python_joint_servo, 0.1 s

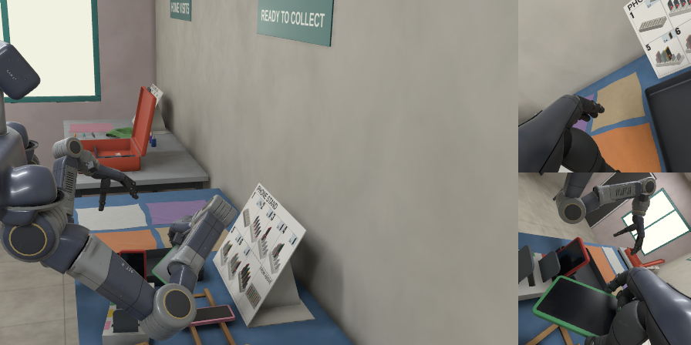R joints 20 56 -58 80 92 -75 -71, 476 59 177, 15 35 -93, -36 89 28, 45, tips 16 6 124, 16 87 125, 6 45 63, -11 42 56, -22 41 51. L joints 38 30 18 116 24 -108 -31, 399 450 202, 17 3 -99, -97 -17 -17, 96, tips 15 12 123, 21 -106 124, 4 -106 125, -13 -107 122, -28 -104 102. Torso joints 583. Base. Camera -23 -1289 820, 45 85 -28, 89 -46 4
right.servo_j([0.346, 0.981, -1.009, 1.395, 1.603, -1.310, -1.234])
right.gripper.move(0.045)
right.move_thumb(0.016, 0.006, 0.124)
right.move_index(0.016, 0.087, 0.125)
right.move_middle(0.006, 0.045, 0.063)
right.move_ring(-0.011, 0.042, 0.056)
right.move_little(-0.022, 0.041, 0.051)
left.servo_j([0.668, 0.522, 0.312, 2.021, 0.427, -1.879, -0.545])
left.gripper.move(0.096)
left.move_thumb(0.015, 0.012, 0.123)
left.move_index(0.021, -0.106, 0.124)
left.move_middle(0.004, -0.106, 0.125)
left.move_ring(-0.013, -0.107, 0.122)
left.move_little(-0.028, -0.104, 0.102)
torso.move(0.583)
base.move(0.000, 0.000, 0.000)

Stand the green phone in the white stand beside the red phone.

right.servo_j([0.383, 0.946, -1.008, 1.466, 1.616, -1.306, -1.334])
right.gripper.move(0.030)
right.move_thumb(0.019, 0.044, 0.117)
right.move_index(0.019, 0.050, 0.118)
right.move_ring(-0.011, 0.043, 0.056)
left.servo_j([0.668, 0.521, 0.312, 2.021, 0.427, -1.878, -0.545])
